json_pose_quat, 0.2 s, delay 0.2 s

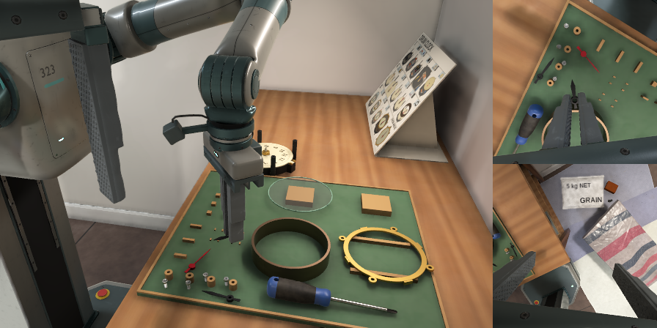R 426 -489 349, 0 0 -100, -58 -82 0, 128. L 491 -150 88, 0 0 -100, -60 80 0, 12. Base. Camera 626 -665 508, -19 86 -48, 98 21 0
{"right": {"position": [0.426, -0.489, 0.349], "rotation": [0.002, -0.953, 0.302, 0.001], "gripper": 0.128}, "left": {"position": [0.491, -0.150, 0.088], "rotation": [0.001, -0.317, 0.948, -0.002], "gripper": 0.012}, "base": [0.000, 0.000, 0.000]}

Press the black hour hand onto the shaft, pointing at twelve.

{"right": {"position": [0.427, -0.488, 0.349], "rotation": [0.001, -0.953, 0.302, 0.001]}, "left": {"position": [0.486, -0.042, 0.118], "rotation": [-0.001, -0.578, 0.816, 0.000], "gripper": 0.000}}
